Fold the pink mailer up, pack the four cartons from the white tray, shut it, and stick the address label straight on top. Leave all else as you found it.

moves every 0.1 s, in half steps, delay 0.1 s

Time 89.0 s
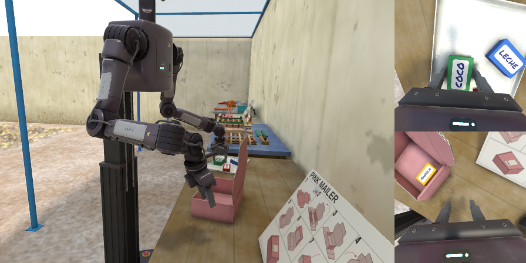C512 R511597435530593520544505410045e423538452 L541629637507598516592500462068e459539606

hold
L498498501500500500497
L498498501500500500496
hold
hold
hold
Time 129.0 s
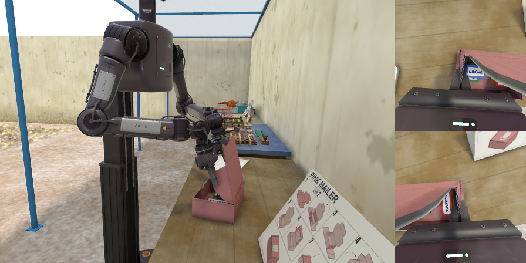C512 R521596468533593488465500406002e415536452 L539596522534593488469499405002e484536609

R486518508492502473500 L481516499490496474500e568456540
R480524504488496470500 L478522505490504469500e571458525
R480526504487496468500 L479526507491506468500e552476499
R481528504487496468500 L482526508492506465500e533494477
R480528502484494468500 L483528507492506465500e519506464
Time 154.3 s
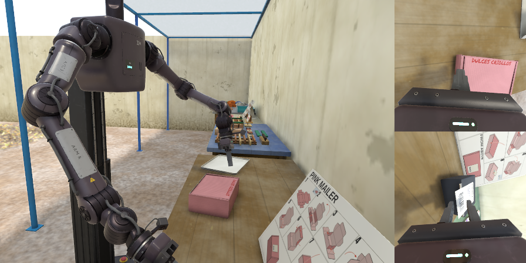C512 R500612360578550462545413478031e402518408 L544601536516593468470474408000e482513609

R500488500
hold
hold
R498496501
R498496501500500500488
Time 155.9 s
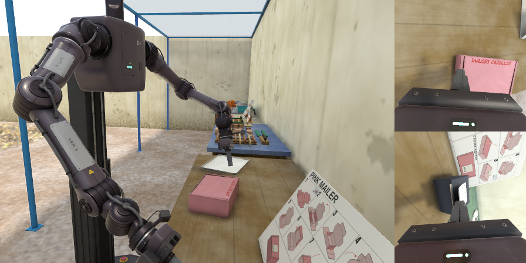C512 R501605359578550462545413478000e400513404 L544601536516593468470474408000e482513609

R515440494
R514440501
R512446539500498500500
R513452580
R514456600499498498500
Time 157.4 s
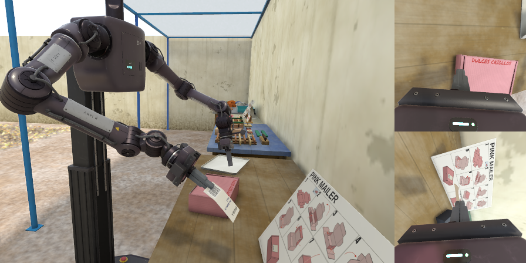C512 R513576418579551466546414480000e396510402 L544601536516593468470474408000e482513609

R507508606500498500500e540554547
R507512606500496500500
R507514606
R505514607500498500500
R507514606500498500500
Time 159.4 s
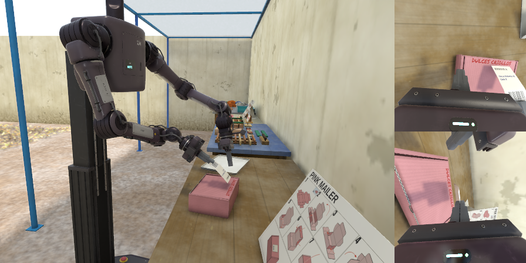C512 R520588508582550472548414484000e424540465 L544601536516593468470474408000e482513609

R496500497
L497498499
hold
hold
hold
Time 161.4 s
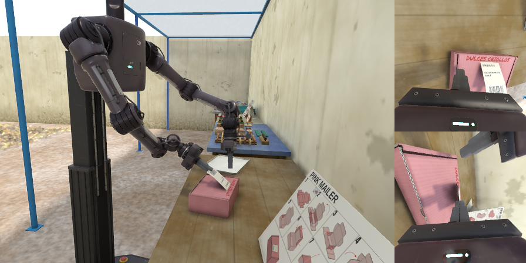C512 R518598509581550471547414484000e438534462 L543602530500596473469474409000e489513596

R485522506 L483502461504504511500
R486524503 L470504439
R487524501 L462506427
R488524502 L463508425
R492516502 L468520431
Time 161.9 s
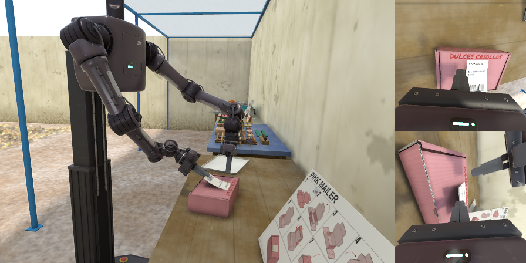C512 R515605510581550471547414484000e434535466 L537603517491597476469474409000e493514584

R496506500 L472538442
L482536464
L492522486
L499514498
L498512501
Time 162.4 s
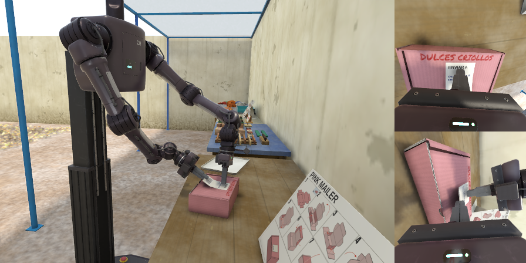C512 R514608510581550471548414484000e433536468 L532611504491597476469474409000e491518573

L497508499
hold
hold
R499494498500500500516
R503492496
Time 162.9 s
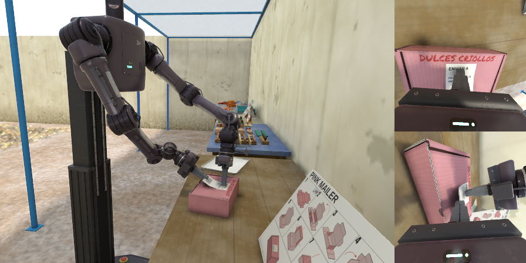C512 R514608510581550471547413484000e433536468 L532612504491597476469474409000e491518572

R503494496
R501496497
hold
R497498499
R489498501
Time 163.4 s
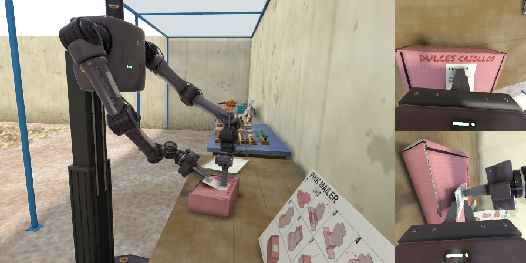C512 R515606510581550471547413484016e434536467 L532612504491597476469474409000e491518572

R480496504
R474496507
R476496506
R478496505
R475492505
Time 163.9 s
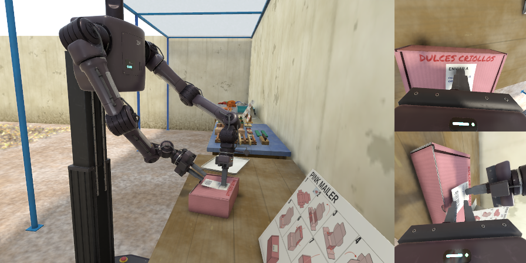C512 R510606512581550471548414484016e432536467 L532612504491597476469474409000e491518572

R460472497
R446456493 L496504500
R454462507503498501500e453520490 L494502501
R474476498e398534506 L492498502
R482484480496502497500e413524505 L490496503
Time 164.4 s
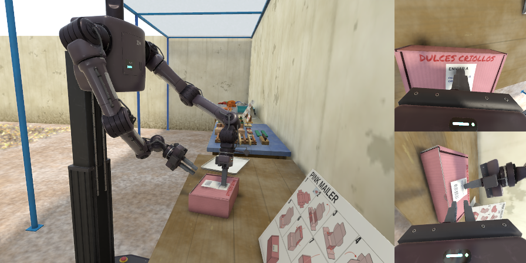C512 R500599513581551472548414483016e428538464 L532612504492597476469474409000e491518573

R482486480e462508498 L489494504
R483486491e485502494 L491490500
R485486494e486502496 L493490499
R485486497e479502500 L494490501
R482486496e473504501 L492490502
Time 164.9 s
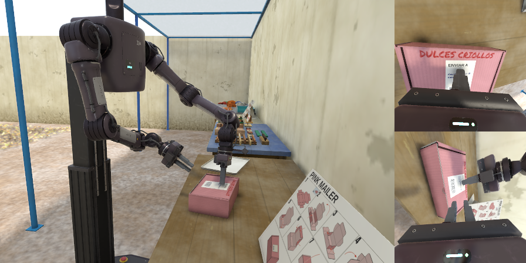C512 R496595510582550471548413484016e415542464 L530611505491597476469474409000e490519575

R485488497e477502499 L481494506
R492494498 L461504512
L458512512
L478518505
L494516501
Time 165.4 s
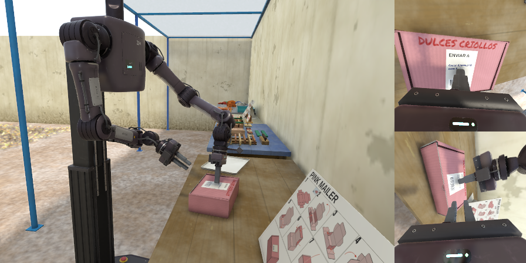C512 R494593509582550471547413484016e410542464 L524611507492597476469474409000e487521581

hold
L494498501
L486486503
R497498499 L468482509
L450490517
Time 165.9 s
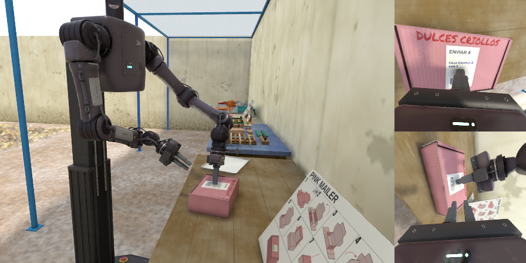C512 R494593509582550471547413484016e410542464 L522612508491597476469474409000e487521583

L451508516
L474520507e495502507
L495518498
L503508496
hold
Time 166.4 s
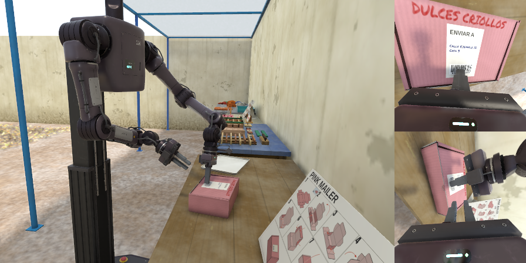C512 R493593510582550471547413484016e410542464 L514613511492597476469474409000e484522588

hold
hold
hold
R490490483500500500513e486502487 L497482499
R482482467500500500526e471502473 L494456501
R478480460e465500467 L493432508
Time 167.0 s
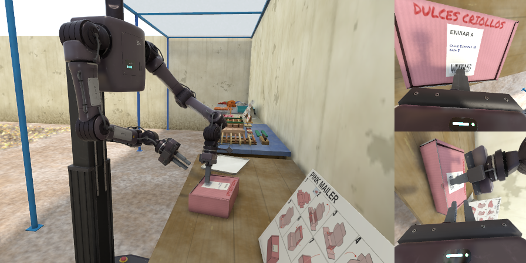C512 R493592507581550471548414484016e409542463 L514610511491597476469474409000e484522589

R475482464500500500538e463500470 L493426524499500498540
R476480465e460498474 L499448556499498489500
R476480465500500500540e459496475 L506474584501496481540
R478482464e458494473 L507486599501496477540
R480482463499500498524e459492475 L509488598501496477540
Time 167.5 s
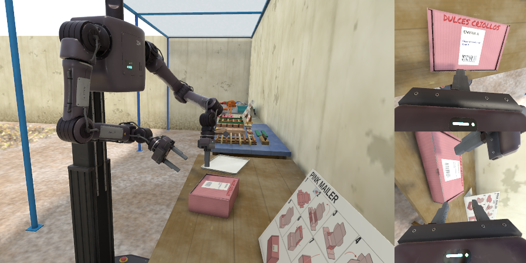C512 R487587497581551471548414484063e398542454 L514597525502597476468477408000e481517604

R480482463e458490478 L507488595501496477540
R480482463e460488481 L508486592500496475540
R486488476e475492489 L507486595500496475540
L506488588500496479540
L505492554499496487536
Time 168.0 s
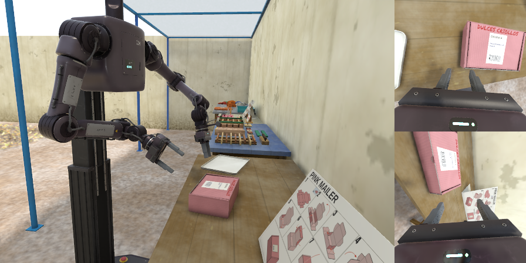C512 R483583489582550471548413485080e387539448 L517593554526594477468485406058e467497632

L503498517
L499500498
hold
hold
hold
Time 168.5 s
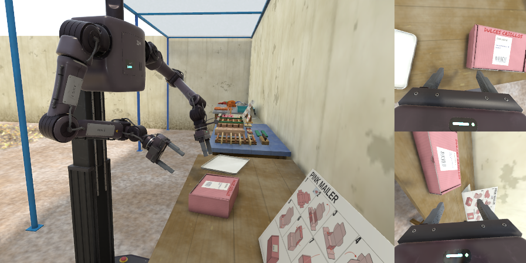C512 R483583489582550471548413484080e387539448 L517593556528593476468486406080e466495634

L495498498
R496500500
L496500497
hold
hold
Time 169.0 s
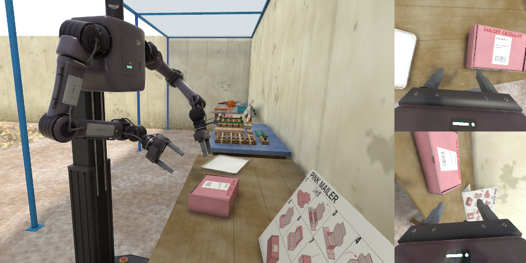C512 R483583489582550471548413485080e387539448 L517593556528593476468486406080e466495634

hold
hold
hold
hold
hold
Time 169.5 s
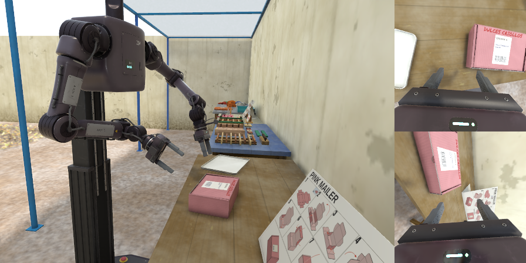C512 R483583489582550471548413485080e387539448 L517593556528593476468486406080e466495634

hold
hold
hold
hold
hold
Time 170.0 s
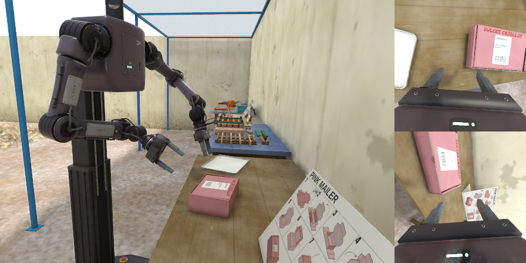C512 R483583489582550471548413485080e387539448 L517593556528593476468486406080e466495634

done
